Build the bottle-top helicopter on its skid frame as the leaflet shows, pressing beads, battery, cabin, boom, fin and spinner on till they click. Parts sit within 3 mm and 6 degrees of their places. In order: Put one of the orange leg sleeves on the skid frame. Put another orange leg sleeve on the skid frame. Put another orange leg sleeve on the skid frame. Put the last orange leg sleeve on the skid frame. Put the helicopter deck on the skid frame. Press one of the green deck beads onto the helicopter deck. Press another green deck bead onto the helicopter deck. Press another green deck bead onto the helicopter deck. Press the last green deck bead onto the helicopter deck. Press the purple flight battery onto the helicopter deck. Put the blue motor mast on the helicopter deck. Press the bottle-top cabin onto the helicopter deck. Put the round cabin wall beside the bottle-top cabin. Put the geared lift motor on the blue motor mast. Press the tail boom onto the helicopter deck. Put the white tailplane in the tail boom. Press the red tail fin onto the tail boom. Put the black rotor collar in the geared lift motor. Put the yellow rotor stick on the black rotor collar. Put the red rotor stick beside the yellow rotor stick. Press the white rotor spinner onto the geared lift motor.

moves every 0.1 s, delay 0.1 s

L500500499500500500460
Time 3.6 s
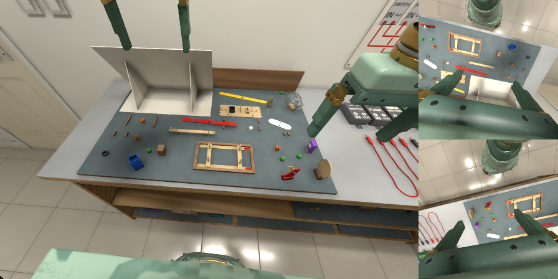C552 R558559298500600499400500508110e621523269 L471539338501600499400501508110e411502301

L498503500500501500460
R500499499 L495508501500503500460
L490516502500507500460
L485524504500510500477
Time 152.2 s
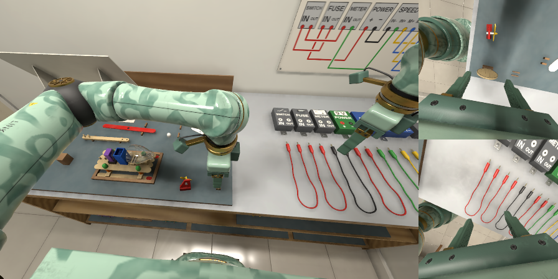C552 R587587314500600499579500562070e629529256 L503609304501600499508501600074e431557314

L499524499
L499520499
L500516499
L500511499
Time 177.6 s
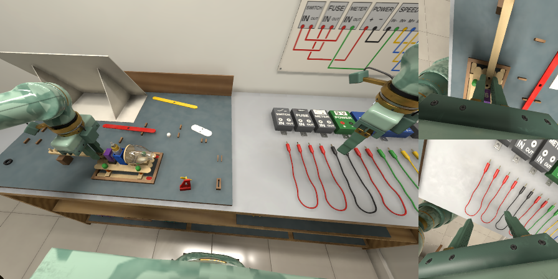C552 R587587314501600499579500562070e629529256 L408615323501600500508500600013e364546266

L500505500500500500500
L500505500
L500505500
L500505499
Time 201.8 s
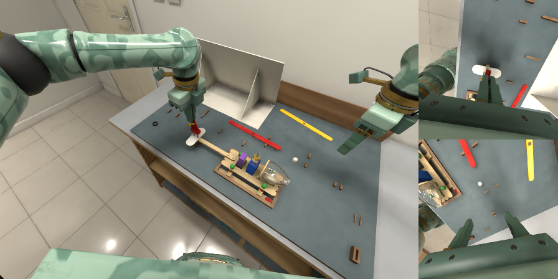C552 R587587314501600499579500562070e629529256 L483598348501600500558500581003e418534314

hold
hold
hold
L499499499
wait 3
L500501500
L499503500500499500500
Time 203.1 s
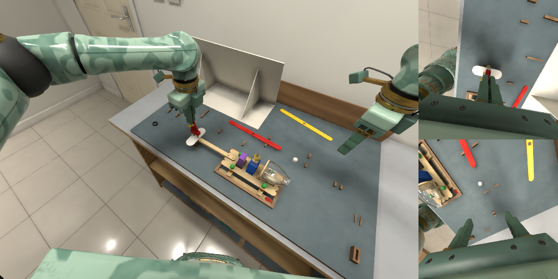C552 R587587314500600499579500562070e629529256 L482600348501600499557500582003e418535314

L500504500
L500504499
L500505499
L500505499
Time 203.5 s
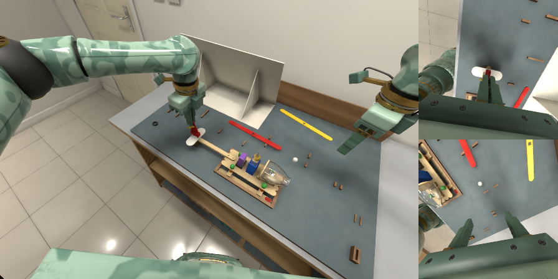C552 R587587314500600499579500562070e629529256 L482603348501600499557500582003e418537314

L500504499
L500503499
L499503500
L499503500
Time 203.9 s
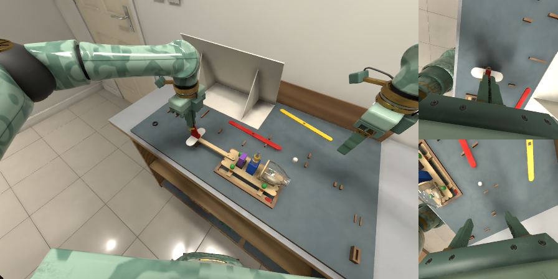C552 R587587314500600499579500562070e629529256 L482604348501600499557500582003e418538314

L500503500
L500505499
L500506499
L500508499
L500509500500500501500
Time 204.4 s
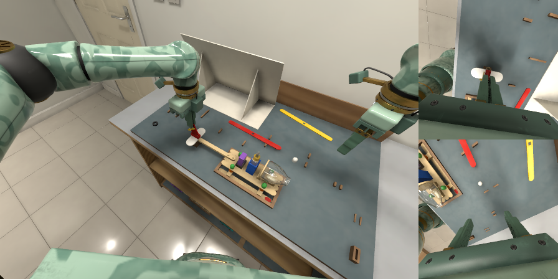C552 R587587315501600499579500562070e629529256 L482604348501600500557499582003e418538314

L499510499
L499511499
L499513499
L499500500
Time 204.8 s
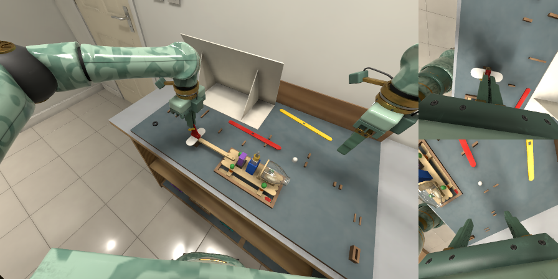C551 R587587315500600499579500562070e629529257 L482605348501600500557499582003e418539314

hold
L500501500500500500500
hold
hold
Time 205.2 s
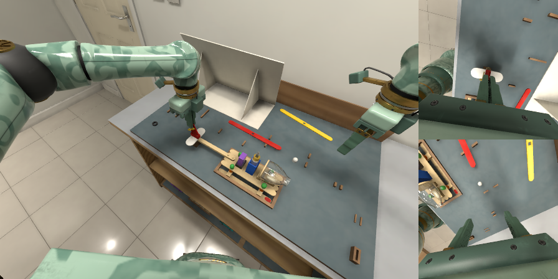C552 R587587314500600499579500562070e629529256 L482605348501600500557500582003e418538314

hold
hold
L500500500
hold
hold
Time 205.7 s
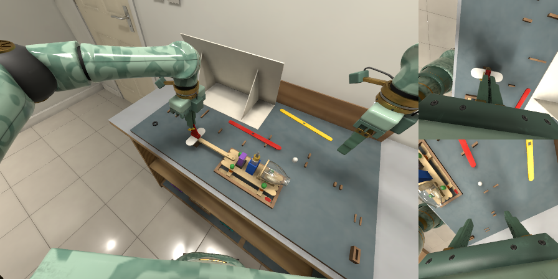C552 R587587314500600499579500562070e629529256 L482605348501600500557500582003e418538314

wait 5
L500500500500500500529
hold
hold
L500499499
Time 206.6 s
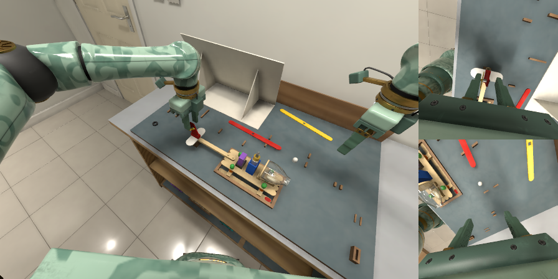C552 R587587314500600499579500562070e629529256 L482605348500600500557500582032e418538314

hold
L499495499
L499490499
L493488503500494500500
L483490508500486500500
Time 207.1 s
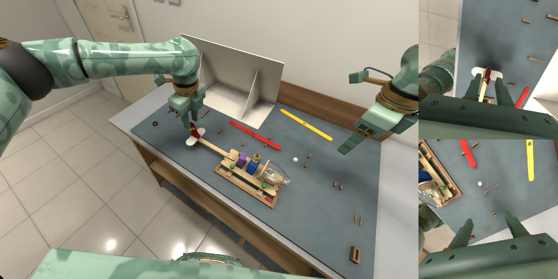C552 R587587314500600499579500562070e629529256 L481601349501600500555500584032e417536314

L473499514500477500500
L465508518500470500500
L461515521499466500500
L460518521499466500500
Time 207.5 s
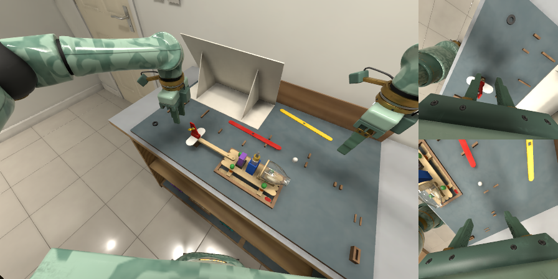C552 R587587314500600499579500562070e629529256 L470603355501600500523500597032e412536312

L461520521500466500500
L460520521500466501500
L461520520500467501500
L464520519500468500500
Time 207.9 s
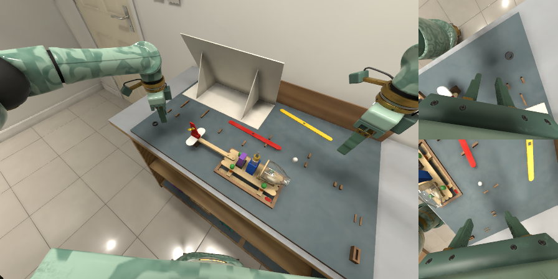C552 R587587314500600499579500562070e629529256 L451613365501600499467501594032e406541310

L469520516501473500500
L475518513501479501500e501507500
L483515509500486501500
L492510505500493500500
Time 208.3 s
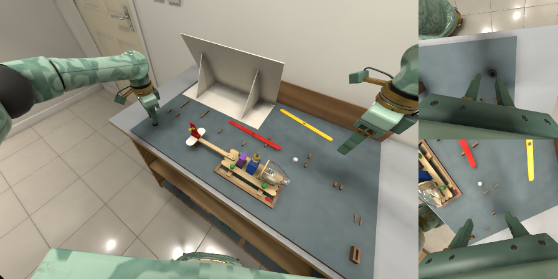C552 R587587314501600499579500562070e629529256 L440620371500600499439501579032e406544310

L498506501501497500500
L500502500
hold
hold
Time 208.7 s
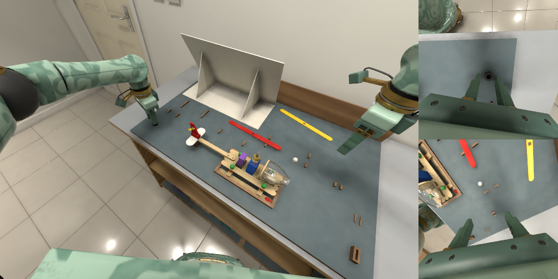C552 R587587314501600499579500562070e629529256 L439622372500600500436501577032e407545310

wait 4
L501499500
hold
hold
hold
L500504501500500500506
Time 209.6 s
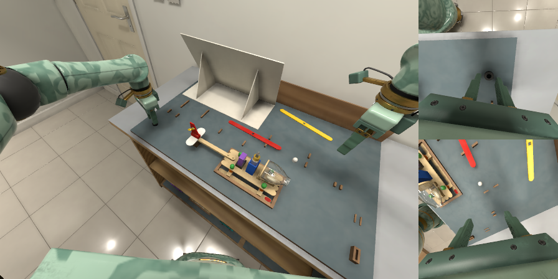C552 R587587314501600499579500562070e629529256 L439622372500600500436501577032e407545310

L500510502
L500513502
L500513500
L500510500
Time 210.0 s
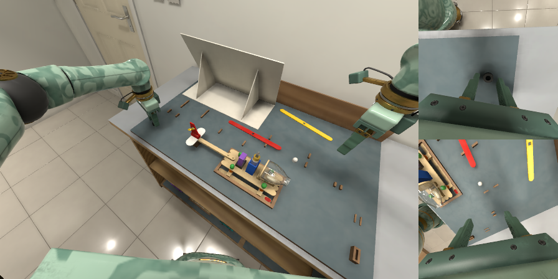C552 R587587314501600499579500562070e629529256 L439627373500600499436501577038e409549311

L500506499
hold
hold
hold
hold
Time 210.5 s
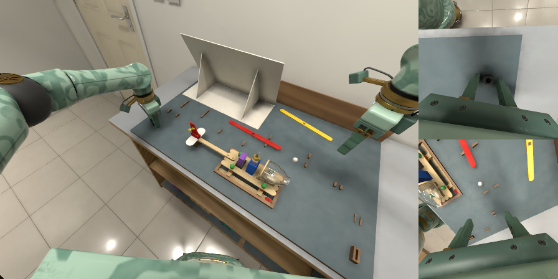C552 R587587314500600499579500562070e629529256 L439629373500600500436500577038e409550311

L500501500500500500462
hold
hold
L500500499
L500497499
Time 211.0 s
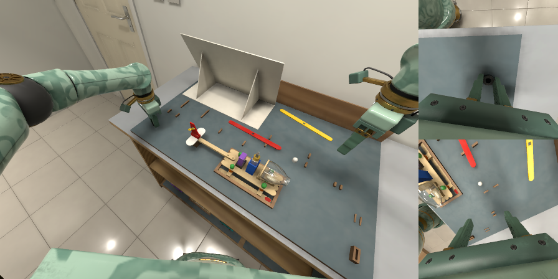C552 R587587314501600499579500562070e629529256 L439629373500600500436500577022e409550311

L500491499
L502481498
L505472496500502500500
L512464492500505500500
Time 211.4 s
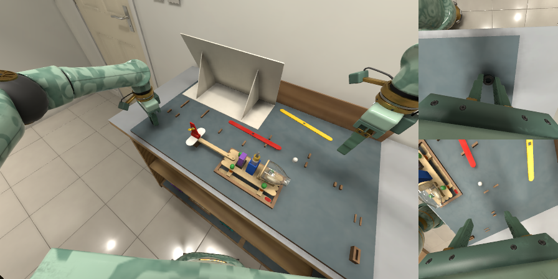C552 R587587314501600499579500562070e629529256 L440623372500600500436500577022e407546310

L522460485500509500500e495473499
L532461479499513500500
L539467475499516500500
L543475472499518499500
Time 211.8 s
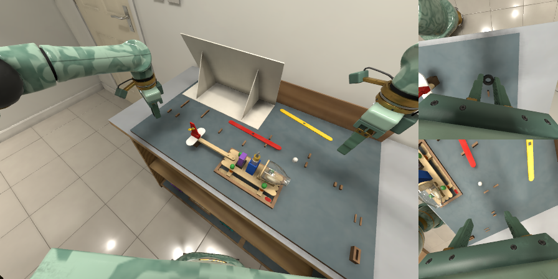C552 R587587314501600499579500562070e629529256 L448609367500600500446500584022e406537310

L546481470500519499500
L547484469500520500500
L548485469500520500500
L548485469499519500500
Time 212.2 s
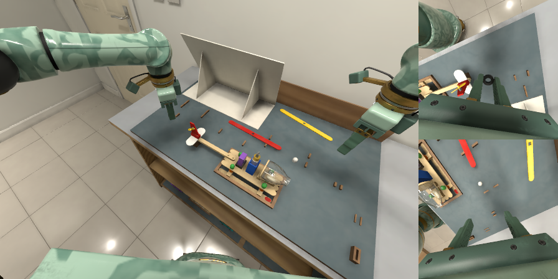C552 R587587314501600499579500562070e629529256 L470599353500600500475500597022e412531311

L547486469499519500500e527489506
L546486470500519499500e528489505
L546486470500519499500
L547486470500519499500
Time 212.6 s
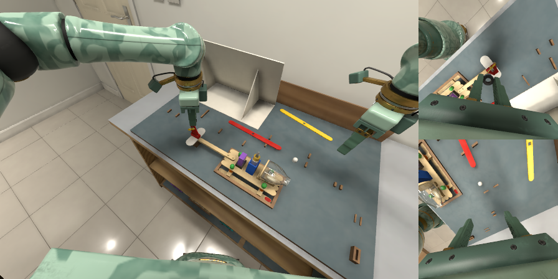C552 R587587314501600499579500562070e629529256 L490594340501600500503500600022e424526314

L547486469500519500500
L547486469500519500500
L547486469500520499500
L545489471500519499500
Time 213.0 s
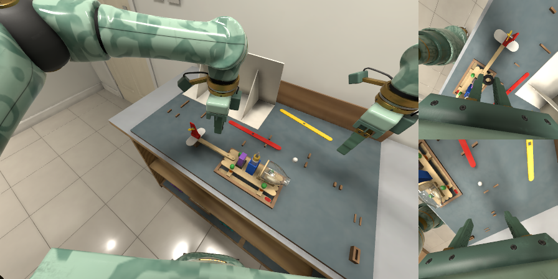C552 R587587314501600499579500562070e629529256 L507589329500600500527500596022e436524314

L544493472500518500500
L539500475500515500500
L530507480500512499500
L519510487500508499500
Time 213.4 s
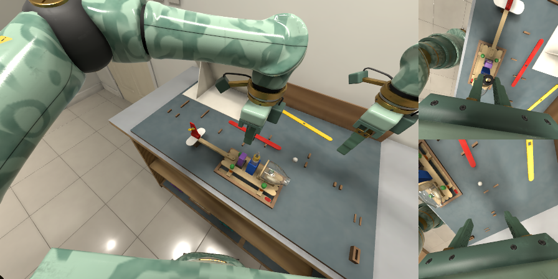C552 R587587315501600499579500562070e629529256 L527586316500600499554500584022e456525312

L508510494500504499500
L502508498
hold
hold
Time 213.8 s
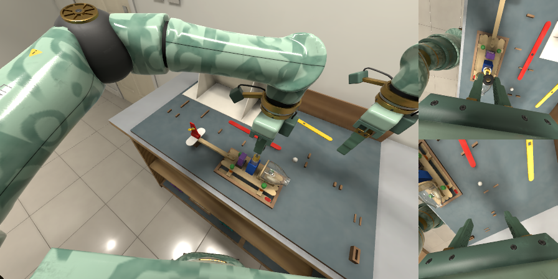C552 R587587314501600499579500562070e629529256 L531590313501600499558500581022e458528312

L500499499
hold
L500501499
L499503499
L499504498501501501500
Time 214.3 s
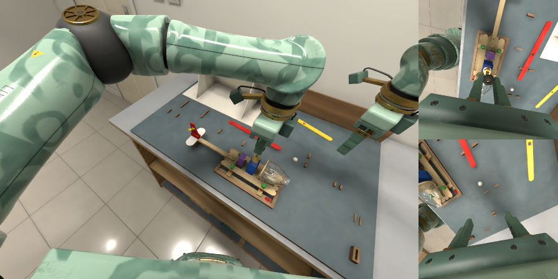C552 R587587314500600499579500562070e629529256 L531591313501600499558500581022e458528312

L499505498
L500505499
L500505499500501500500
L500505499
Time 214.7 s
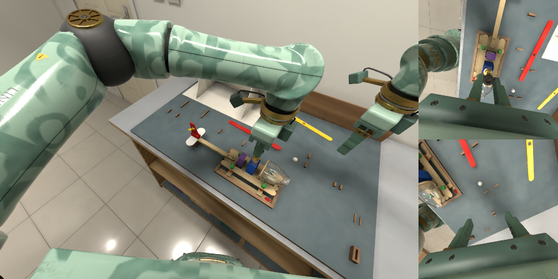C552 R587587314500600499579500562070e629529256 L531593313500600500559500581022e458529312

L499505499
L499505500
L500505500
L500505500
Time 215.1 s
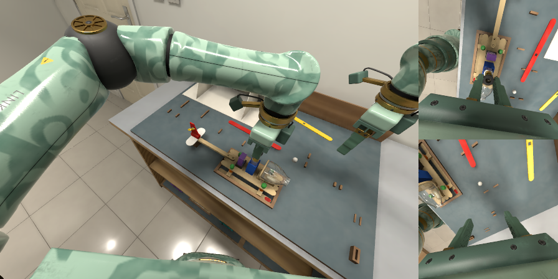C552 R587587314500600499579500562070e629529256 L531596312500600500560500580022e459531312

L500505499
L500505499
L500505500
L500505500
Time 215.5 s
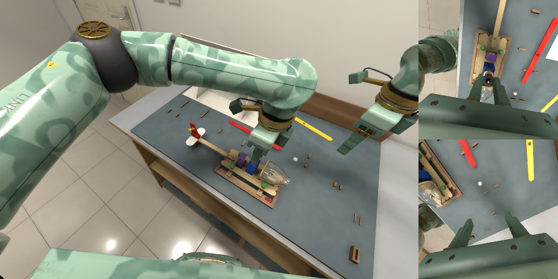C552 R587587314500600499579500562070e629529256 L531598312500600500560500580022e459532313

L499505500
L499503499
hold
hold
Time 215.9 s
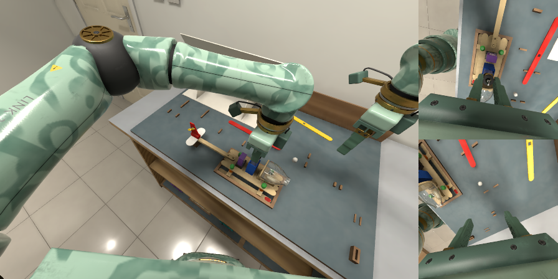C552 R587587314500600499579500562070e629529256 L531599312500600500560500580022e459533313

L500500500
hold
R500501501500502500464 L500500500500500500511
R501502503500506500500
R503504506500512500500
R505506508500518500500
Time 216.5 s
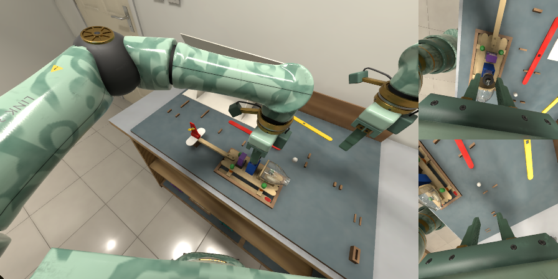C552 R588588316500600499584500554034e629530257 L531600313500600500560500580033e459533313

R506508512500524500500 L500496499
R508510515501531500500 L500489499
R509512517501535500500 L495482500
R509512517500536500500 L488477502500499500500
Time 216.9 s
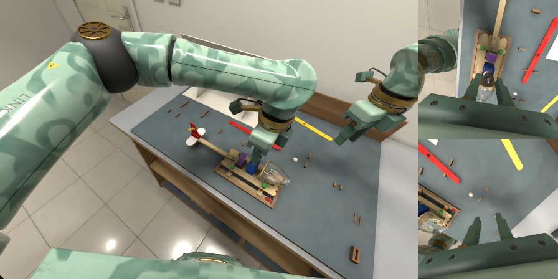C552 R591593322500600499599500514034e628532260 L530596312500600500560500580033e458531313

R508512518500536499500 L475478504500498500500
R509512518500536499500 L458483506500497500500
R508512518501536500500 L446490507499497500500
R509512518501536500500 L442494508499496500500
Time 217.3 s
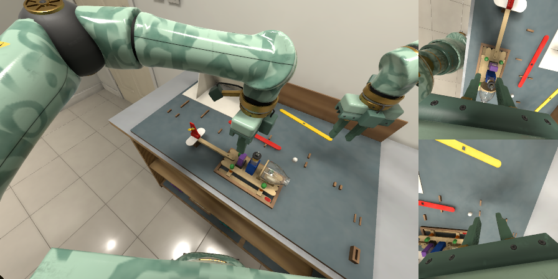C552 R595598330500600498592500460034e625535266 L515588315501600500557499582033e441525314

R509512517501536499500 L442496508500496501500
R509512517501535499500 L442497508500496501500
R509512518501535499500 L441498508499496501500
R509512518501536500500e492506513 L441499508499496501500
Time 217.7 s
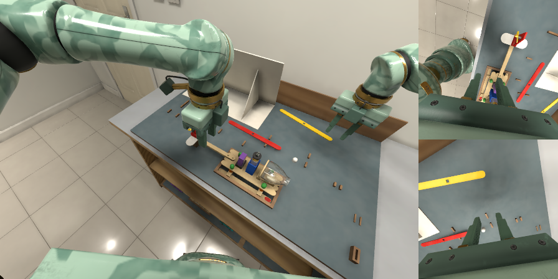C552 R599604338500600499559499419034e622539271 L490587319501600500551499586033e417524312

R509513518500537500500 L441499509499496501500
R510512518500537500500 L441498509500497501500
R510512517501536499500 L440498508500497501500
R509512517501535499500 L441498508500496501500
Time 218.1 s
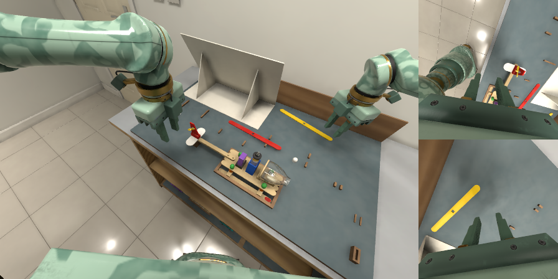C552 R603609346499600499509499400034e618542276 L465586323501600500547499588033e395526302

R509513517501536499500 L441499508499496501500
R509513518501536499500 L441499508499496501500
R509513518501535500500 L442500508499496501500
R509513516501533500500 L445501507500496501500
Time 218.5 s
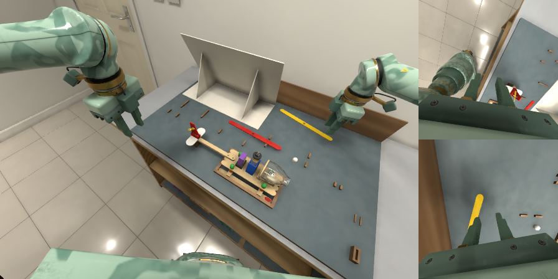C552 R606614353500600499463499407034e614546281 L444585326501600500542500591033e381529292

R509514514500530499500 L451503506500497501500
R506513512500524499500 L461504505500498501500
R504512508501517499500 L472506504500498501500
R503510504501510500500 L484506502
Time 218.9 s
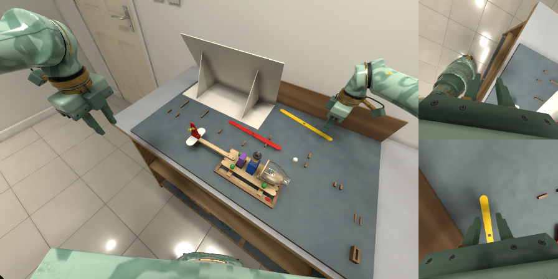C552 R609621359500600499427499432034e605551288 L424587329501600500538500592033e370533278

R502506502500505500500 L493504500
L498502500
R500500500
hold
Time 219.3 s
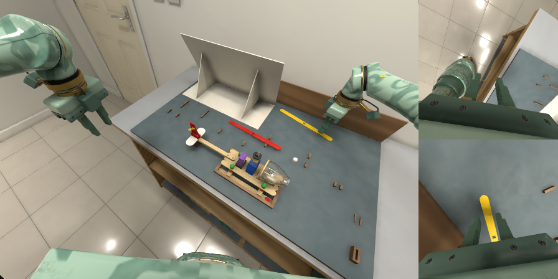C552 R609623359500600499424499435034e604553289 L422588329501600500538500593033e370534278

L500499499
R500502500501500500500
R499507501
R499511501501500500500
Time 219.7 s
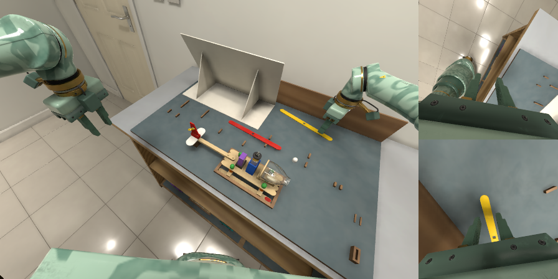C552 R609623360500600499424500435034e604553289 L422588329501600500538500593033e370534278

R499512501
R499510500
R499507500
R500504500
